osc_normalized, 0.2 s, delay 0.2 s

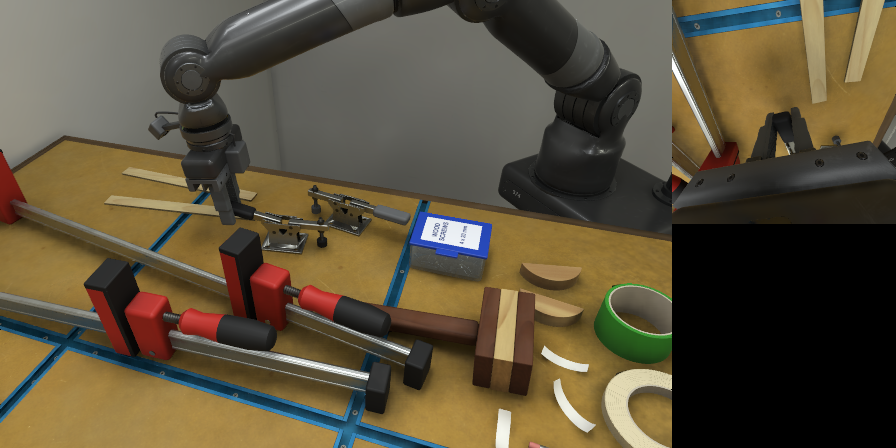R 762 -43 54, -7 4 -100, -60 -80 1, 22. Camera 883 587 511, -34 -71 -62, -90 44 -2

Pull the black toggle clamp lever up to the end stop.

[-0.034, 0.023, 0.050, -0.131, -0.197, 0.001, 0.99]
